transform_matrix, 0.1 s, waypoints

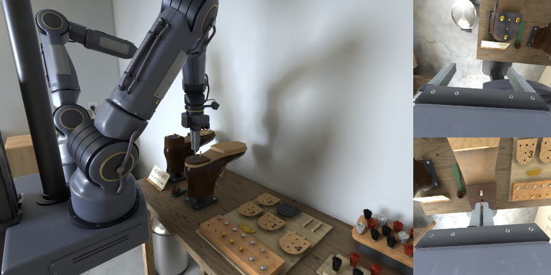R 401 -58 230, 0 0 -100, -1 -100 0, 4. L 363 258 340, 0 0 -100, 0 -100 0, 110. Base. Camera -43 -671 473, 61 75 -27, 78 -63 0
right matrix: 1.000 -0.009 -0.003 0.401 -0.009 -1.000 -0.001 -0.058 -0.003 0.001 -1.000 0.230; gripper: 0.004
left matrix: 1.000 0.000 -0.002 0.363 0.000 -1.000 -0.001 0.258 -0.002 0.001 -1.000 0.340; gripper: 0.110
base: 0.000 0.000 0.000

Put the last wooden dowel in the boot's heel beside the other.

right matrix: 1.000 -0.001 0.000 0.401 -0.001 -1.000 0.000 -0.058 0.000 0.000 -1.000 0.230; gripper: 0.000
left matrix: 1.000 0.000 -0.001 0.364 0.000 -1.000 0.000 0.258 -0.001 0.000 -1.000 0.340
